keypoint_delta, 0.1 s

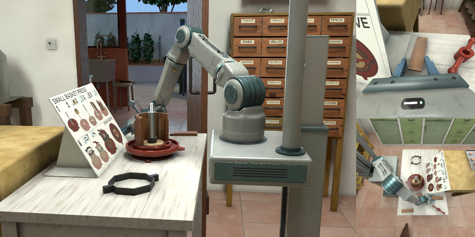R -280 436 1656, -84 53 -8, -10 -2 99, 49. Base. Camera 456, 0 21 98, 100 0 0

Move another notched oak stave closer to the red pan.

R500501503499499499499499499 B500500500
